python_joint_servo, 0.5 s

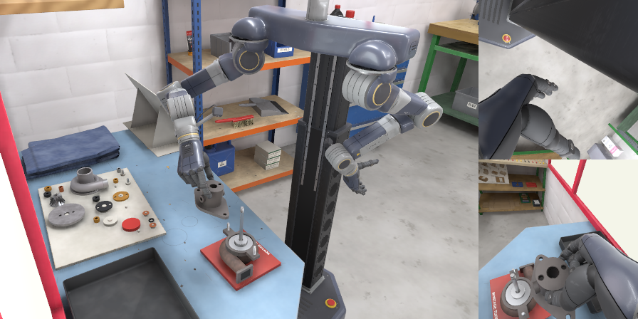R joints 46 59 -82 103 71 -60 23, 449 -20 265, -24 36 -90, 81 58 2, 33, tips 12 13 124, 14 77 125, 6 45 63, -10 42 56, -22 41 51. L joints -17 -63 -17 120 -1 -103 0, -147 185 130, -91 39 -14, -2 29 96, 96, tips 15 12 123, 21 -106 124, 4 -106 125, -13 -107 122, -28 -104 102. Torso joints 655. Base. Camera 1070 609 869, -66 -56 -50, -66 75 3
right.servo_j([0.798, 1.031, -1.426, 1.798, 1.248, -1.051, 0.394])
right.gripper.move(0.033)
right.move_thumb(0.012, 0.013, 0.124)
right.move_index(0.014, 0.077, 0.125)
right.move_middle(0.006, 0.045, 0.063)
right.move_ring(-0.010, 0.042, 0.056)
right.move_little(-0.022, 0.041, 0.051)
left.servo_j([-0.300, -1.095, -0.301, 2.093, -0.009, -1.797, 0.006])
left.gripper.move(0.096)
left.move_thumb(0.015, 0.012, 0.123)
left.move_index(0.021, -0.106, 0.124)
left.move_middle(0.004, -0.106, 0.125)
left.move_ring(-0.013, -0.107, 0.122)
left.move_little(-0.028, -0.104, 0.102)
torso.move(0.655)
base.move(0.000, 0.000, 0.000)

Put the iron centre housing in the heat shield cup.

right.servo_j([0.748, 1.040, -1.420, 1.794, 1.289, -1.056, 0.362])
right.gripper.move(0.018)
right.move_thumb(0.019, 0.055, 0.112)
right.move_index(0.020, 0.039, 0.112)
right.move_little(-0.022, 0.042, 0.051)
left.servo_j([-0.300, -1.095, -0.300, 2.089, -0.009, -1.793, 0.006])
torso.move(0.656)
